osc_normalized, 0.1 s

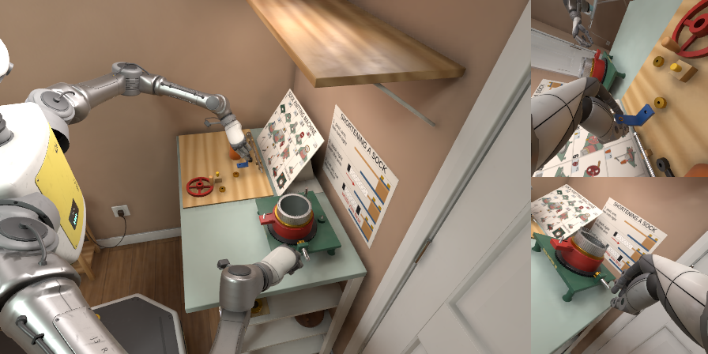R 607 -227 139, 39 16 -91, 84 34 42, 7, tips 17 39 135, 26 62 136, 7 62 135, -10 43 72. L 680 331 106, 50 -5 -87, 13 99 1, 8, tips 16 -33 134, 17 -66 135, 7 -48 68, -11 -46 60. Base. Camera 345 -651 898, 30 69 -66, 93 -37 4

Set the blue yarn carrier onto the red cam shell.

[0.000, 0.000, 0.000, 0.000, 0.000, 0.000, 0.88, 0.000, 0.000, 0.000, 0.000, 0.000, 0.000, 0.000, 0.000, 0.000, 0.000, 0.000, 0.000, -0.010, -0.137, 0.040, -0.003, -0.004, 0.008, 1.00, 0.000, 0.000, 0.000, 0.000, 0.000, 0.000, 0.000, 0.000, 0.000, 0.000, 0.000, 0.000, 0.000, 0.000, 0.000]
